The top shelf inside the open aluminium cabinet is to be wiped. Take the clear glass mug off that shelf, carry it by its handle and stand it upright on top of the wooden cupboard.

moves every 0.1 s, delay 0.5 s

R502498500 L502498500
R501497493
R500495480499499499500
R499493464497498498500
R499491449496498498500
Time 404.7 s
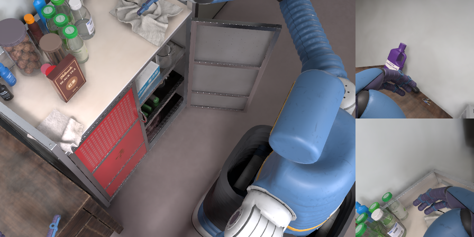C566 R465732460411538474480520596116t515473639i523611642m506611642r489611637e607768508 L408728278467534588594503533116t515527639i523389642m506389642r489389637e470828205

R500491440496498497500
R501492438495497496500
R502494438493496495500
R502496439492496494500
R502498440490496492500
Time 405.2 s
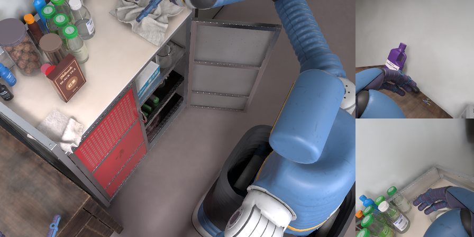C566 R465730446413539471479524595116t515473639i523611642m506611642r489612637e597766506 L408728278467534588594503533116t515527639i523389642m506389642r489389637e470828205

R502500440488496491500
R502502439487495489500e460482482
R503504440486493487500e465478481
R505504441485492485500e473472484
R505506442483491483500e470483481
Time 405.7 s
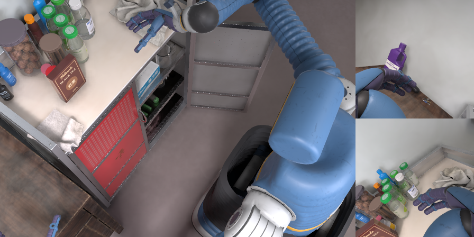C566 R466728414419543461477538590116t515473639i523611642m506611642r489612637e573760499 L408728278467534588594503533116t515527639i523389642m506389642r489389637e470828205

R506508444482490480500e465497477
R507511447481489477500e462517476
R508513453480488476500
R509514459479488476500
R510516467478489476500
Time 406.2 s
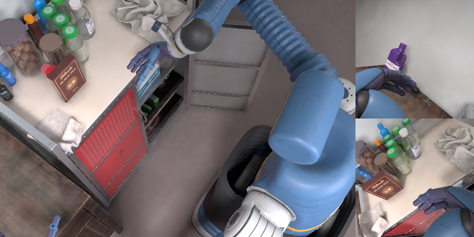C566 R468731381436548440480565574116t515473639i523611642m506611642r489612637e555749489 L408728278467534588594503534116t515527639i523389642m506389642r489389637e470828205

R511516474477490476500
R511517481476491477500
R512518486475493478500
R513520492474495479500
R514521497473497479500
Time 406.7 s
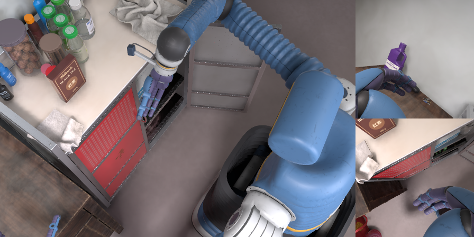C566 R474739355470543415503590544116t515473639i523611642m506611642r489612637e539762477 L408728278468534588594503533116t515527639i523389642m506389642r489389637e470827205

R514522503473499479500
R515522506473500479500
R501498500500500500500
hold
hold
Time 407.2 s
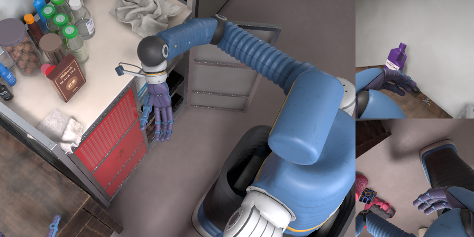C566 R481747348491508401539592504116t515473639i523611642m506611642r489612637e540794471 L408728278468534588594503533116t515527639i523389642m506389642r489389637e470827205

hold
R502498500
R502499502499500500500
R506503506496503497500
R510508510491506493500
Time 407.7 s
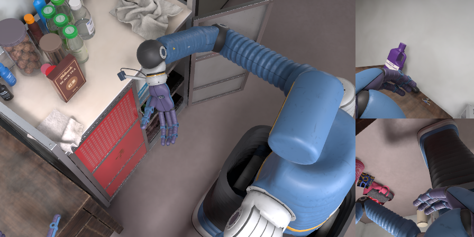C566 R482748348491504400543590500116t515473639i523611642m506611642r489612637e541798471 L408728278468534588594503533116t515527639i523389642m506389642r489389637e470827205

R516515517486509488500
R520519521482510484500
R521521523481511481500
R521520522481510480500
R519520521481509479500
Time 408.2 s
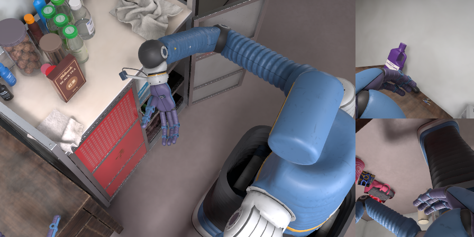C566 R483750350487498401547588492116t515473639i523611642m506611642r489612637e546803473 L408728278468534588594503533116t515527639i523389642m506389642r489389637e470827205

R517520521481508478500
R515520521482506478500
R513519521482505478500
R511518520481504478500
R509518520481504478500
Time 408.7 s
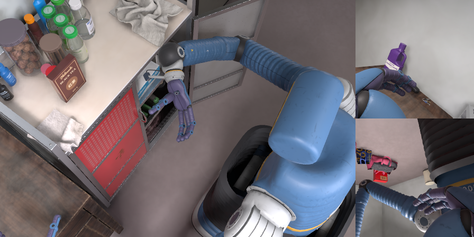C566 R492759361464476410568559457116t515473639i523611642m506611642r489612637e573828476 L408728278467534588594503533116t515527639i523389642m506389642r489389637e470827205

R508518521481503478500
R508518520481503478500
R508518520481503478500
R507517520480503478500
R506517521479502479500
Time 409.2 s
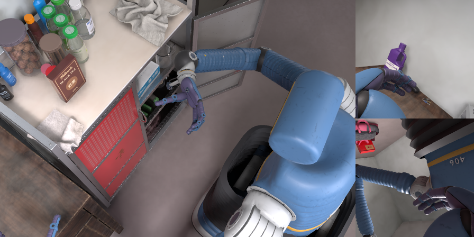C566 R496769373443469424577510438116t515473639i523611642m506611642r489612637e600845473 L408728278468534588594503533116t515527639i523389642m506389642r489389637e470828205

R506518521479502479500
R505519521480503479500
R505519522480503479500
R505519523479503480500
R505519523479503480500
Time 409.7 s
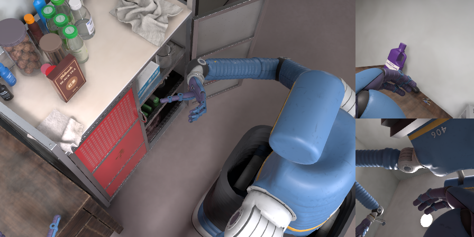C566 R499779384427472438568457440116t515473639i523611642m506611642r489612637e624855466 L408728278467534588594503533116t515527639i523389642m506389642r489389637e470828205

R504519524479504480500
R504520525479505480500
R504522526479506480500
R504523528481508480500
R505525530483511479500
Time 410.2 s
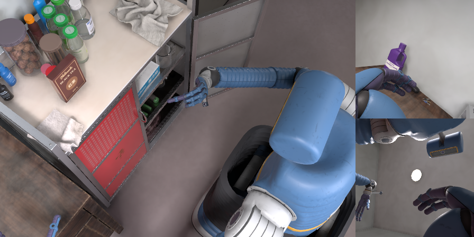C566 R500791397415482450540417461116t515473639i523611642m506611642r489612637e645860457 L408728278468534588594503533116t515527639i523389642m506389642r489389637e470828205

R505526532486514478500
R505528534489517478500
R506528536492519479500
R506527537494520479500
R507526538494521479500
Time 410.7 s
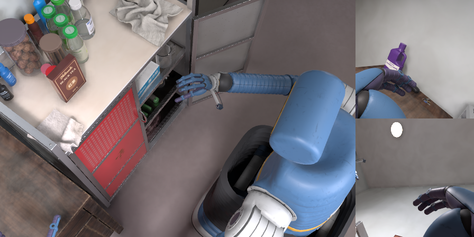C566 R501804412407502464501400492116t515473639i523611642m506611642r489612637e664861447 L408728278467534588594503533116t515527639i523389642m506389642r489389637e470828205

R507525539493521479500e505509478
R508524540491522481500e497513478
R508521541490522482500e489517476
R509521542489523483500e482521473
R510519543488523485500e475522475
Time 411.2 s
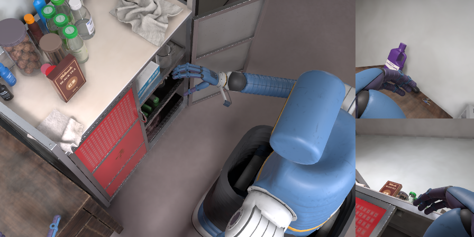C566 R503821432407536492464408513116t515473639i523611642m506611642r489612637e676862437 L408728278467534588594503533116t515527639i523389642m506389642r489389637e470828205

R510519543488523486500e470522478
R509515538489521488500e468519483
R509511531491518490500e470514488
R508508523493514493500e476511491
R505505516495510495500
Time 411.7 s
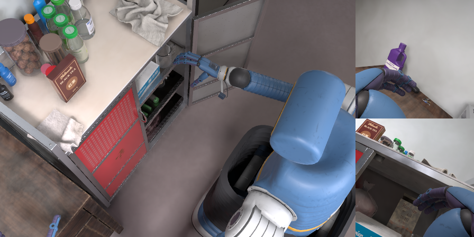C566 R508836455424564514448429548116t515473639i523611642m506611642r489612637e671869426 L408728278467534588594503533116t515527639i523389642m506389642r489389637e470828205

R503501510498506497500
hold
hold
hold
R501498500
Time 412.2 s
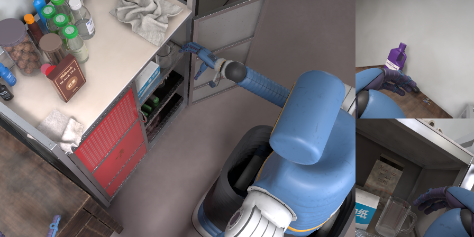C566 R512843470441578521455447572116t515473639i523611642m506611642r489612637e660876420 L408728278467534588594503533116t515527639i523389642m506389642r489389637e470828205

hold
R501497500
R502497500
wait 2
R501498501
hold
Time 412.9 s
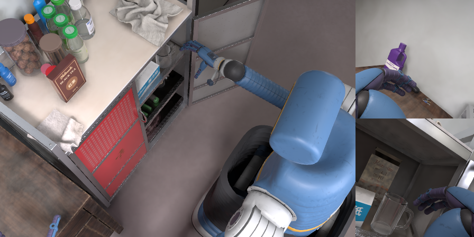C566 R513843471442579522456447573116t515473639i523611642m506611642r489612637e658876420 L408728278467534588594503533116t515527639i523389642m506389642r489389637e470828205

Rt500505502i500495500m500494500r500494500
Rt498505502i501486503m500485501r500485502
Rt495505500i501486502m500485500r499485502
Rt493505500i500488501m500485500r496486502
Rt495505500m500490499r496485500
Rt498504502i499495499m500493500r496485500
Rt500504502i500495499r498485499
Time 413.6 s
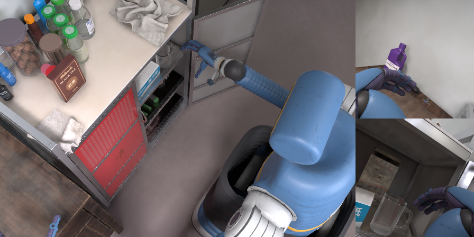C566 R513843471442579522456447573116t515475640i523608642m506608642r490608637e658876420 L408728278467534588594503533116t515527639i523389642m506389642r489389637e470828205

Rt500504502r500486498
Rt500504501i500497499r501486497
Rt500504501i500498499r502486497
Rt501507501r502487496
Rt501509501r502487495
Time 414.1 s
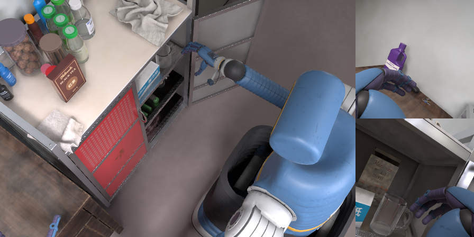C566 R513843471442579522456447573093t508482641i523592644m506588642r485583639e658876420 L408728278467534588594503533116t515527639i523389642m506389642r489389637e470828205

Rt502509501r502488495
Rt502511501r502488494
R500499501501499500500t502512500r502488493
R497498503503496498500t502512500r501489493
R493498506506492497500t502514500r501489492
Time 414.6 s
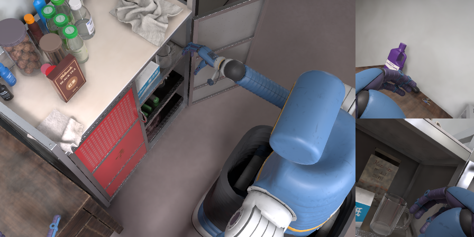C566 R513843471442579522456447573083t509490643i523588642m506588642r487561635e658876420 L408728278467534588594503533116t515527639i523389642m506389642r489389637e470828205

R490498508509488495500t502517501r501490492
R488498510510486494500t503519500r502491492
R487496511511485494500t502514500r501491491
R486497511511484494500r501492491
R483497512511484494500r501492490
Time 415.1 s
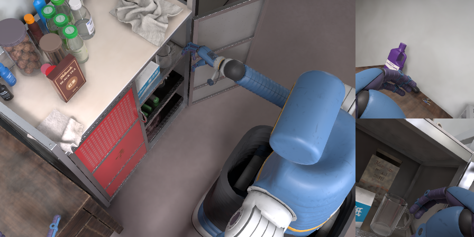C566 R512843471443579522452446569066t512506644i523588642m506588642r489542624e660874426 L408728278467534588594503533116t515527639i523389642m506389642r489389637e470828205

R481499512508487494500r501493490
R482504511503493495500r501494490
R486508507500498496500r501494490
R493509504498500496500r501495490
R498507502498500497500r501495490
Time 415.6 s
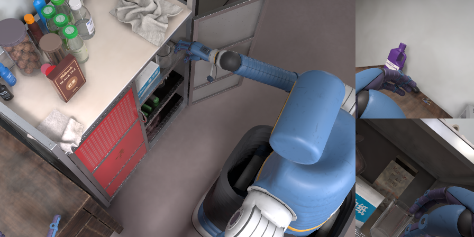C566 R504842477446580524431441543045t515528644i523588642m506588642r491527610e663858452 L408728278467534588594503533116t515527639i523389642m506389642r489389637e470828205

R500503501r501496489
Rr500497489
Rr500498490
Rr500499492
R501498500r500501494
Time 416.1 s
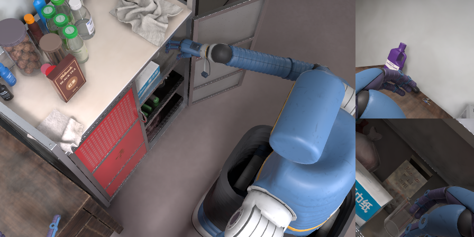C566 R497846481451584522423446534045t515528644i523588642m506588642r493518594e658854460 L408728278468534588594503533116t515527639i523389642m506389642r489389637e470828205

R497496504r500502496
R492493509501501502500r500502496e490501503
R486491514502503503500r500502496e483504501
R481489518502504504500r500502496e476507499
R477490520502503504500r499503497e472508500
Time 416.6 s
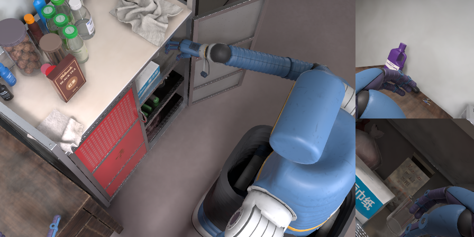C566 R497847481451585522423447535045t515528644i523588642m506588642r493514578e658854460 L408728278467534588594503533116t515527639i523389642m506389642r489389637e470828205

R475494519r499503497
R479501514500501500500r499503497
R485506510499501498500r500503497
R492511505498500496500r500503497
R497510502498500496500r500503497
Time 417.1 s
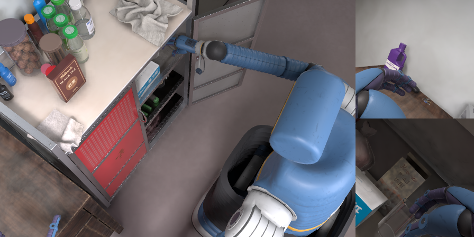C566 R490843487449582525426443536045t515528644i523588642m506588642r493517572e649856461 L408728278467534588594503533116t515527639i523389642m506389642r489389637e470828205

R500505501r500503497
Rr500503497
Rr499503497
Rr499503497
Rr499503498
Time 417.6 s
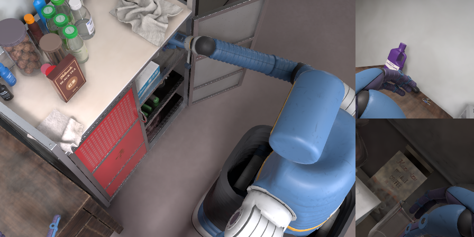C566 R481847493452584525425446538045t515528644i523588642m506588642r492522567e640856463 L408728278467534588594503533116t515527639i523389642m506389642r489389637e470828205

R501500500r500502499
R500502501
R499503502
hold
hold
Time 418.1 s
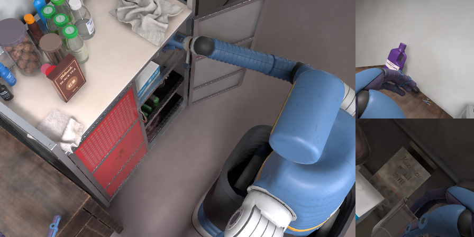C566 R481848493453585525425447538045t515528644i523588642m506588642r491528562e640856463 L408728278467534588594503533116t515527639i523389642m506389642r489389637e470828205

hold
Rt502521499i500489500m500489500
Rt505534496i503491502m501491502
Rt505534494i502491501m501491501
Rt504525493i501491501m500491501
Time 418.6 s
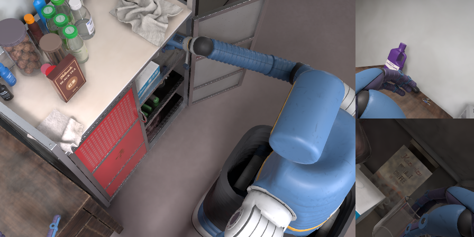C566 R481849493453585525425447538045t515528644i523588642m506588642r491529561e640856463 L408728278467534588594503533116t515527639i523389642m506389642r489389637e470828205

Rt503516495i499490500m500490500
Rt504521492i499490500m499490500
Rm499489498
Rt503520491
hold
Rt502519492
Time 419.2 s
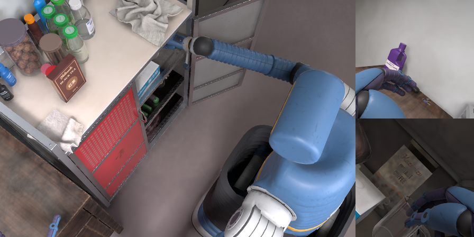C566 R481849493453585525425447538003t519560640i526578644m507577644r491529561e640856463 L408728278467534588594503533116t515527639i523389642m506389642r489389637e470828205

hold
hold
R502498498500502500500
R504498495500505500500
R506499491500508500500
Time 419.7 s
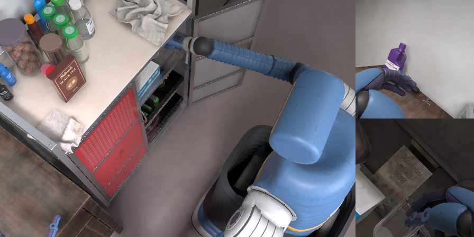C566 R481849493453585525424447538001t520561640i525578645m506575645r491529561e640856463 L408728278467534588594503533116t515527639i523389642m506389642r489389637e470828205

R508499488500511500500
R510498484500513500500
R510499483500516500500
R508499483500517500500
R506499484500518500500
R505498486501518500500e474519466
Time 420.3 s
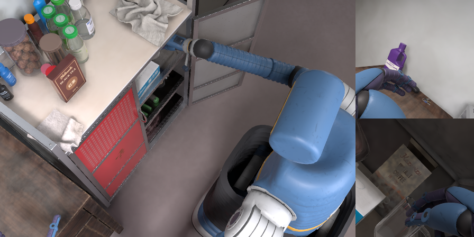C566 R482849491455585528428447544001t519561641i525578645m506575645r491529561e637862456 L408728278467534588594503533116t515527639i523389642m506389642r489389637e470828205

R504498486501518500500
R503498487501517500500
R502499487500517500500
R500499488500517500500
R498498489500518499500e467506476
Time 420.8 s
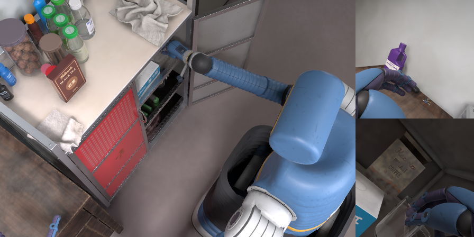C566 R487849483465585539444447564000t519561641i525578645m506575645r491529561e627874437 L408728278467534588594503533116t515527639i523389642m506389642r489389637e470828205

R498498490501518499500e470500490
R498498490501517499500e474497502
R498499491501515500500e476497500
R498498494500513500500e477499493
R499498496500509500500
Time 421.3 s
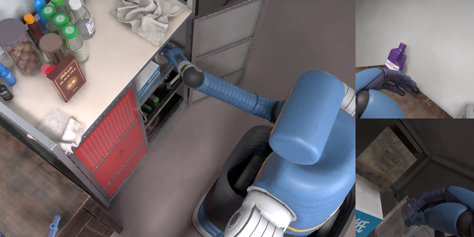C566 R488849477478585548466447578000t519561641i525578645m506575645r491529561e612880421 L408728278467534588594503533116t515527639i523389642m506389642r489389637e470828205

R499498496500506500500
R500498498500504500500
hold
hold
hold
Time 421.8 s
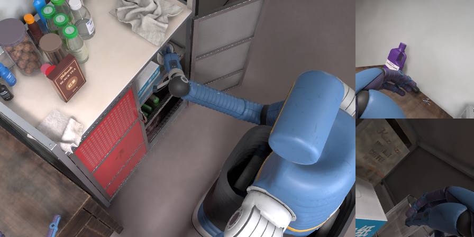C566 R487849473492585552488447584000t519561641i525578645m506575645r491529561e602879419 L408728278467534588594503533116t515527639i523389642m506389642r489389637e470827205

Rt495474504i500512500m500511500
Rt496469505i500514500
Rt497469504i500515500m500512501
R501498500t498477501i500505500m500512500
Rt499493500i500497500m500510500
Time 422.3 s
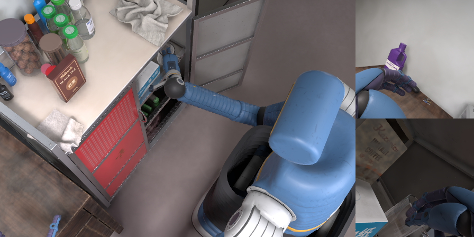C566 R487849473494585553491447584000t520561641i525578645m506575645r491529561e600879418 L408728278467534588594503533116t515527639i523389642m506389642r489389637e470827205

Rt499500500i500494500m499506499
Rm499497499
Ri500495500m500491499
Ri501496500m500487500
Rt500501500i500499500m501488500
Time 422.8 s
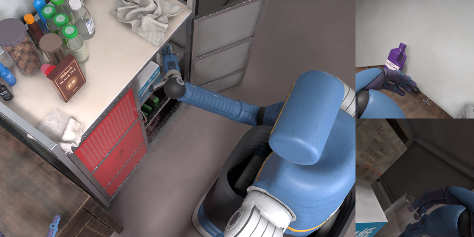C566 R487849473494585553491447584052t515525645i525591645m506593645r491529561e600879418 L408728278467534588594503533116t515527639i523389642m506389642r489389637e470827205

Ri500501500m501489500
Rm501493500
Rm500499501
Rm499507501
Rm498513501
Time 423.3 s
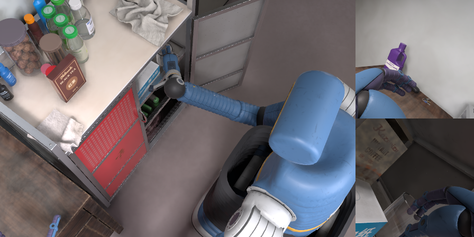C566 R487849473494585553491447584040t515529645i526584645m506583645r491529561e600879418 L408728278467534588594503533116t515527639i523389642m506389642r489389637e470827205

R500498503500498500500m498512500
R499498507500496500500m498510499
R501498511500492500500m500502498
R504498512500487500500m501495499
R508498510500483500500t500499499i499501498m501493498e534497521
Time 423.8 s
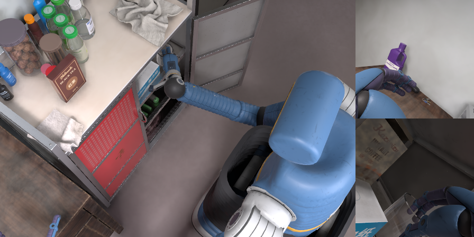C566 R487849473494585553491447584041t515530645i525586645m506586646r491529561e600879418 L408728278467534588594503533116t515527639i523389642m506389642r489389637e470827205

R511497506500480501500i498501498e541496524
R513498505500479501500t500499499i498502498m500499498e546494525
R513499505500479501500e546491526
R511498505500482500500
R509498504499485500500t500499500
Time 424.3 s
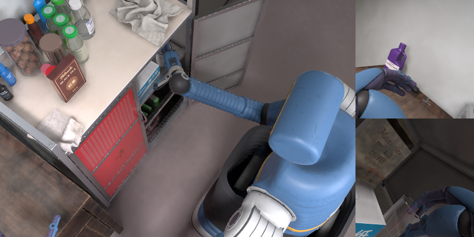C566 R487849477486585551476447581043t515529645i525586644m506589644r491529561e608878425 L408728278468534588594503533116t515527639i523389642m506389642r489389637e470827205

R507498504499488501500
R505498503500491501500
hold
R502498501
R501499500
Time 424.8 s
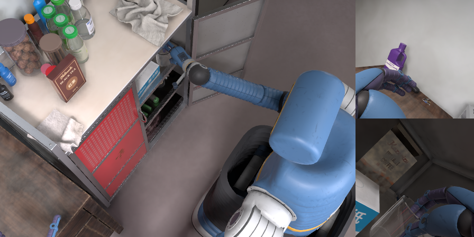C566 R492849479470585544450447569044t515529644i523588643m506588642r491529561e629874438 L408728278467534588594503533116t515527639i523389642m506389642r489389637e470828205

hold
hold
hold
hold
R501499500
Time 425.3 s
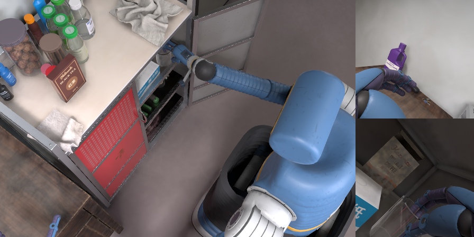C566 R493848480466585541445447564045t515528644i523588643m506588642r491529561e635872441 L408728278468534588594503533116t515527639i523389642m506389642r489389637e470828205

hold
hold
R501499501
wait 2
Rt503526498i500488500m501489500
Rt505534496i503490501m501491502
Rt505534494i502490501m501491501
Rt504522494i501491501m500491501
Rt504523491i499490500m500489500
Rt504525489i499489499m499490499
Rt504527487
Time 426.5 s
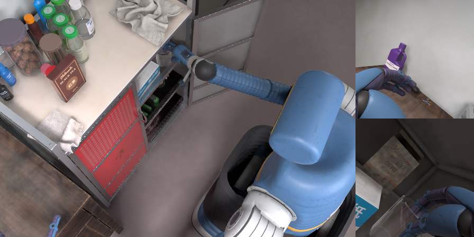C566 R493849480466585541445447565016t517549643i524579643m506580643r491529561e635872441 L408728278467534588594503533116t515527639i523389642m506389642r489389637e470828205

Rt505529485
Rt505530485
Rt504530485
hold
hold
